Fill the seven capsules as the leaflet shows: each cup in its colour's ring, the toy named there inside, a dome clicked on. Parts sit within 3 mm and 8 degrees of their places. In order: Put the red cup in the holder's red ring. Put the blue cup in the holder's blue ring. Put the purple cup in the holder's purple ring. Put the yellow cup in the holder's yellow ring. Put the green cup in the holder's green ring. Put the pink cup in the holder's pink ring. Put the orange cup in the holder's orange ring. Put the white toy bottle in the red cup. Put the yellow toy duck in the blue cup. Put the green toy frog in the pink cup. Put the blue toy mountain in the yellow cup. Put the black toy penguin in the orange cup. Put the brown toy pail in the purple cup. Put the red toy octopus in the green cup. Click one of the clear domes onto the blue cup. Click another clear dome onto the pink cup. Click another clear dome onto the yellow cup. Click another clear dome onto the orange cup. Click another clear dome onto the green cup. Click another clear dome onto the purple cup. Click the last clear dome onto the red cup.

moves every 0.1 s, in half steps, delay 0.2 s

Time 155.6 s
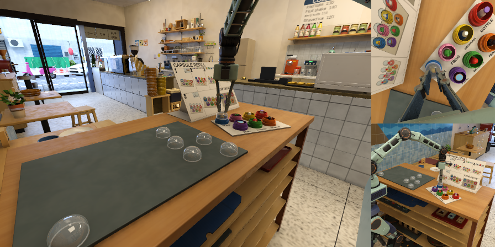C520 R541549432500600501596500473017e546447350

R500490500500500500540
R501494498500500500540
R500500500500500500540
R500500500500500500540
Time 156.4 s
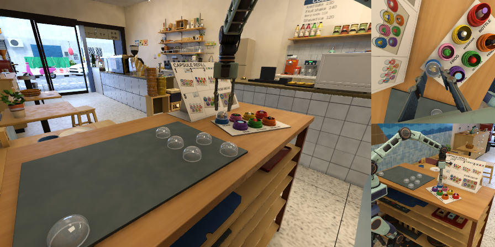C520 R541547432500600501596500473048e546446350

hold
R500504500
R500518500
R500532500
R500532500
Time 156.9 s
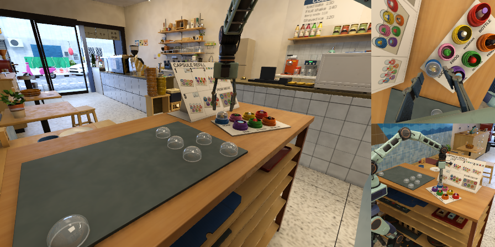C520 R541547432500600501596500473060e546446350

R500524500
R501516498
R500510500
hold
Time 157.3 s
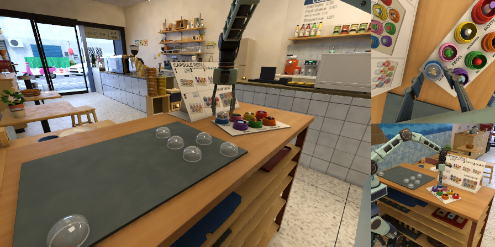C520 R541554432500600500596500473061e546448351

hold
R500500500500500500491
hold
hold
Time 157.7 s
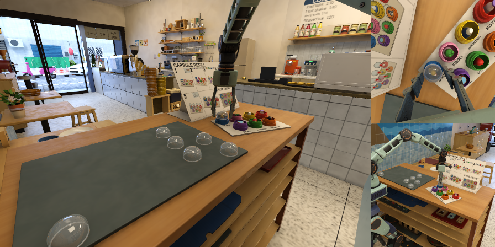C520 R541555432500600500596500473061e546449352

R500500500500500500497
hold
hold
hold
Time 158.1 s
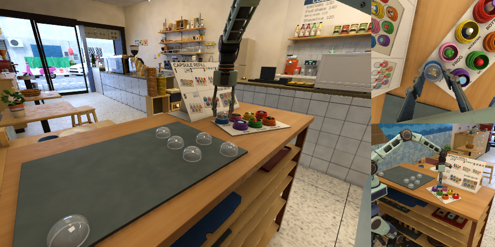C520 R541555432500600500596500473052e546449352

R500494500
R500490500
R500492500
hold
hold
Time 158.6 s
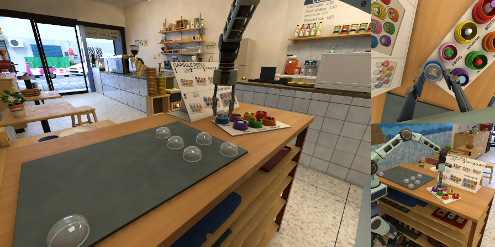C520 R541554432500600501596500473052e546448351

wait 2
R500506500
R500510500500500500509
hold
R500502500
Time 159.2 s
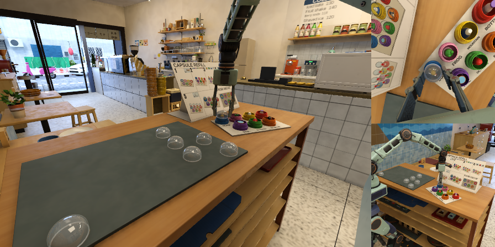C520 R541554432500600500596500473052e546448352

hold
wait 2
R500476500
R497454498500498500505
R478448486500496500500
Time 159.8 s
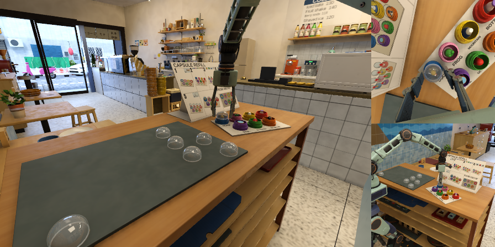C520 R541555432500600500596500473061e546448352

R457458474500490500500
R449474468500478500500
R451490469498470499500
R445498468498466499500
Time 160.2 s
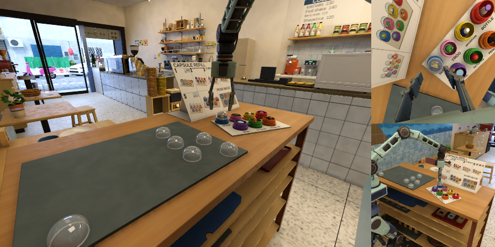C520 R537545429500600501597500477066e545443347

R435500461498464499500
R430498458500464500500
R430500458499464502500
R428500457499464502500
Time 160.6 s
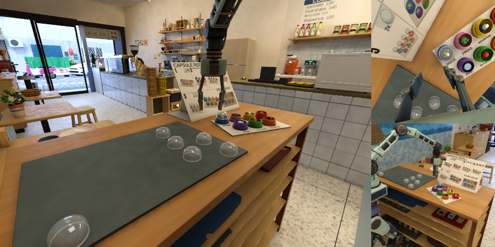C520 R526544422500600500600500498066e541439342

R426500456500464500500
R425500454500464500500
R429502455498466499500
R431500459498466499500
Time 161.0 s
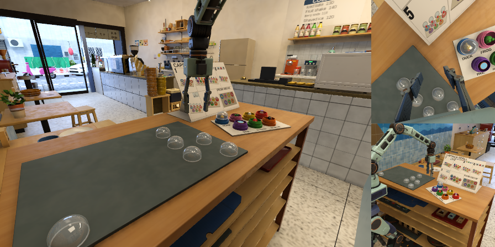C520 R509544412500600501596500529066e537437336

R433500460500464500500
R442502464499464502500
R451504469499466502500
R455508474500474500500
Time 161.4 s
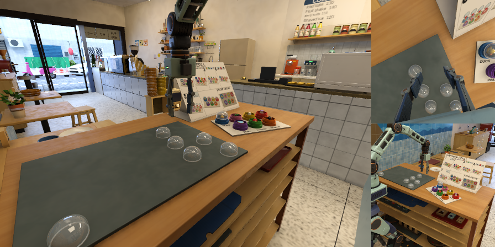C520 R494544402500600500584499554066e532436332

R454512472500482500500
R464518478
R477522487
R489516495
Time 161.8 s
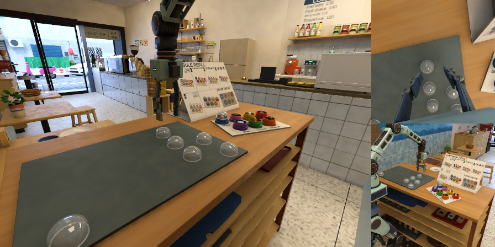C520 R483545395500600500572500570066e529437331

hold
hold
R503500499500498500500
hold
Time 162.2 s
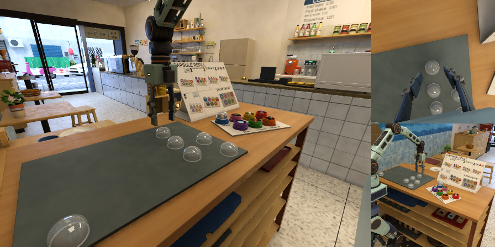C520 R480549394500600500571500570066e527439331

R500500500
hold
hold
R498510499500510500500
R496522499500518500500
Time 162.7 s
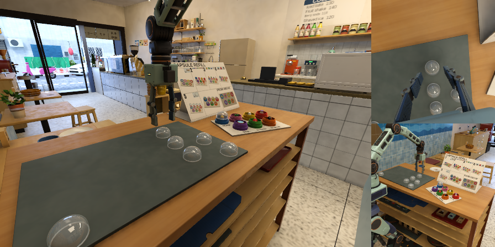C520 R480549393500600500571500571066e527439331

R496536499500516500500
R496544499499510502500
R498544499
R500538500500502500500
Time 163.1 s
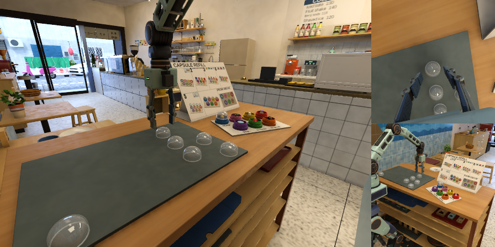C520 R480552393500600500576500565066e526441331

R500522500
hold
hold
R500498500500500500482
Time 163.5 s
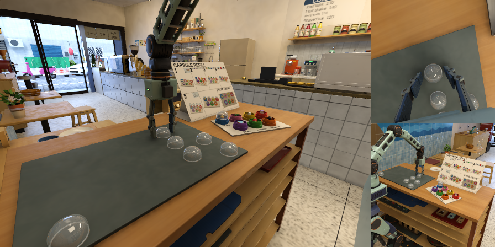C520 R479561393500600499579500562066e524444334

hold
hold
hold
hold
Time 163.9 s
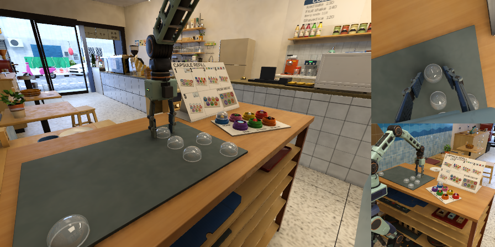C520 R479561393500600499579500562057e524444333

hold
R500500500500500500495
hold
hold
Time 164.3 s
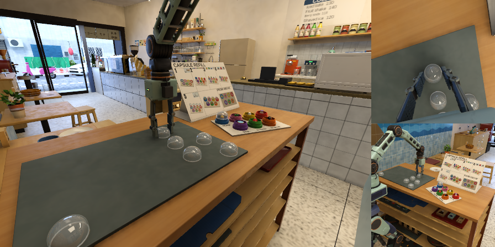C520 R479561393500600499579500562051e524444333

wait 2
R500476500
R502450501
R516426508
R532422517500502500500
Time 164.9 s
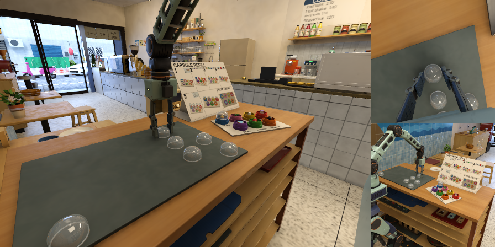C520 R479559393500600499579500562051e524443333

R552440527500514500500
R565468536500526500500e522484500
R577488544500532500500
R586496548500534500500
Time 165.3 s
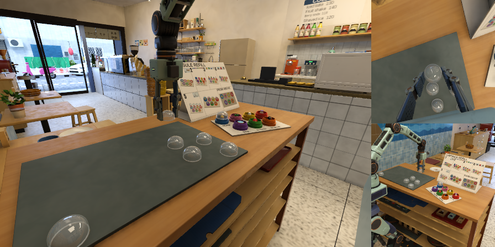C520 R484545396499600500580500561051e530436331

R592500549500532500500
R595500552500532500500
R595500552501532498500
R594500553501530498500
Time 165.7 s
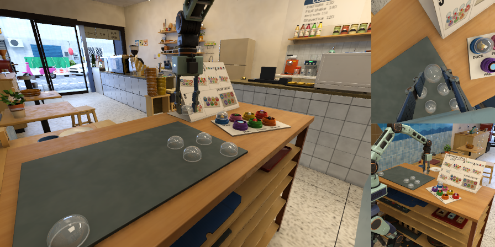C520 R504542407499600500593501537051e536435334

R593500552500530500500
R591500551500530500500
R595500552501532498500
R594500551501532498500
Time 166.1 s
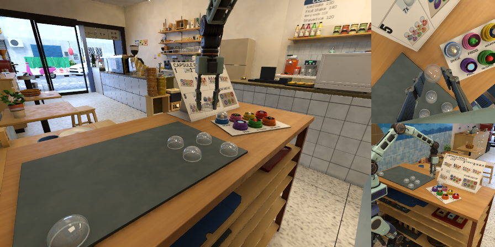C520 R524542419500600500599500514051e542437340

R592502549500532500500
R588504549502532501500
R572508541503528499500
R558510532503522499500
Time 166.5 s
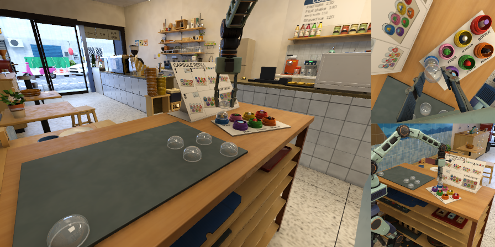C520 R544542430500600500599500490051e549442348

R540516522500512500500
R526522515
R510514507
hold
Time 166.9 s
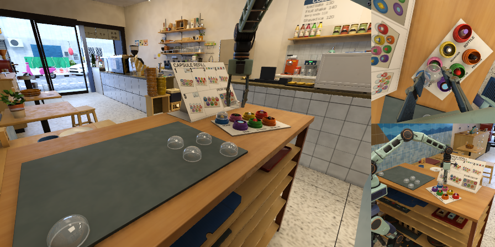C520 R558545438500600500596500474051e555447354

hold
hold
R500502500
hold
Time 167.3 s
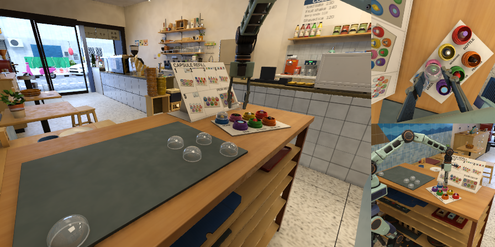C520 R559546439500600500596500474051e555448355

hold
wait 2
R500514500
R500528500
R500534500
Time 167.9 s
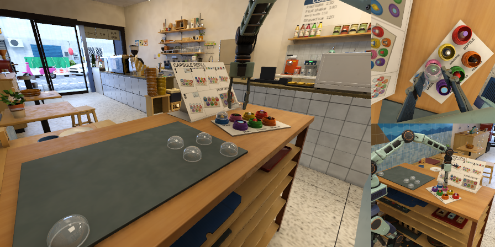C520 R559547439500600500596500474051e555449355

R500530500
R500522500
R502516501500500500510
R500508500
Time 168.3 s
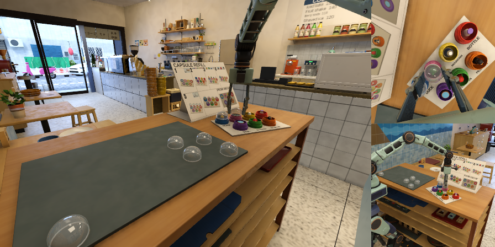C520 R559554439500600500596500474051e555451357

hold
hold
hold
R500500500500500500490
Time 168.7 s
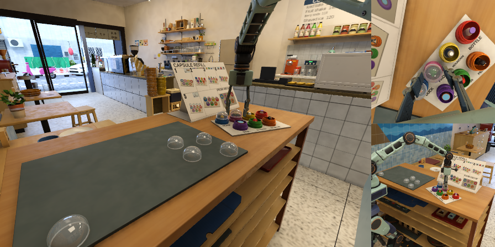C520 R559555439500600500596500474061e555452357

hold
hold
hold
hold
R500500500500500500507
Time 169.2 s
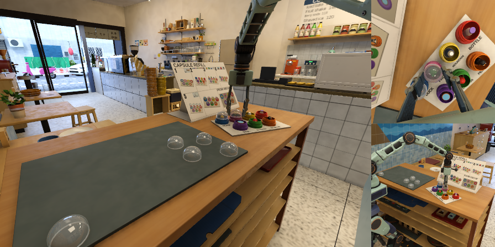C520 R559555439500600500596500474053e555452357

hold
hold
hold
hold
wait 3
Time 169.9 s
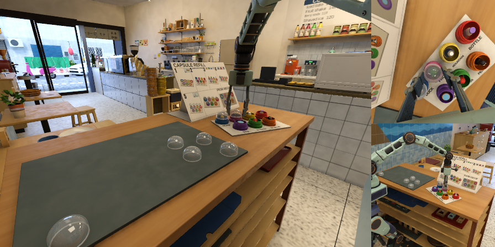C520 R559555439500600500596500474059e555452357

R500492500
R500478500
R500466500
R499462502
R501472503
